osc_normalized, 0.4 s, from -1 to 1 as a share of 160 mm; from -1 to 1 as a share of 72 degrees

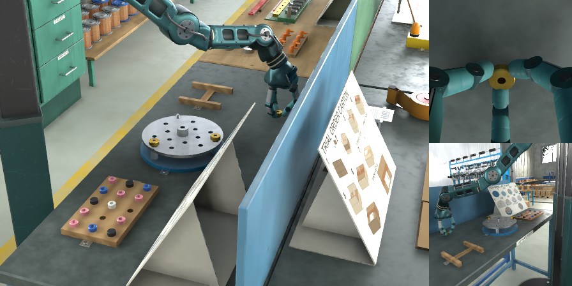R 632 30 30, 0 0 -100, -85 53 0, 20, tips 0 -17 152, 16 9 152, -17 10 152. Base. Camera -157 -1552 940, 30 81 -50, 94 -34 1

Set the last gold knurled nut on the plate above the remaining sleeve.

[-0.155, -0.051, 0.486, 0.000, -0.002, 0.175, 0.93, 0.000, 0.000, 0.000, 0.000, 0.000, 0.000, 0.000, 0.000, 0.000, 0.000, 0.000, 0.000]
